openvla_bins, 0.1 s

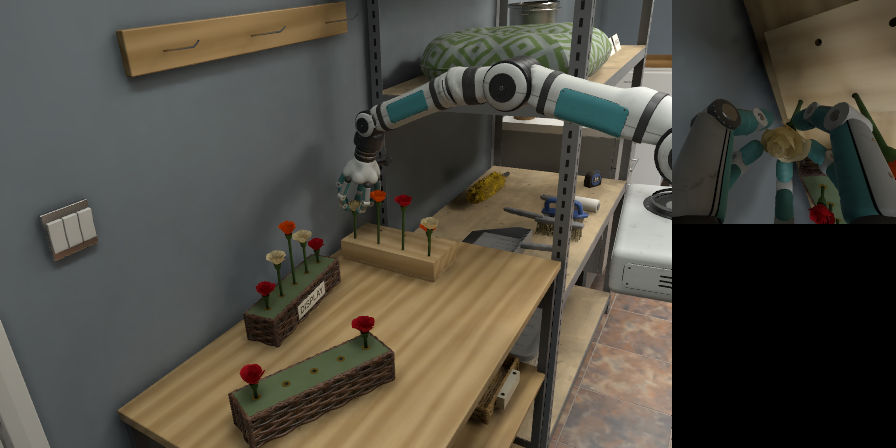R 54 -58 1548, -16 82 56, -26 51 -82, 43, tips 0 -30 146, 26 -8 146, 17 23 146, -17 24 146, -29 -9 146. Base. Camera 744, -8 -91 -40

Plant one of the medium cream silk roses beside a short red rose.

128 116 122 128 128 128 45 128 128 128 128 128 128 128 128 128 128 128 128 128 128 128 128 128 128
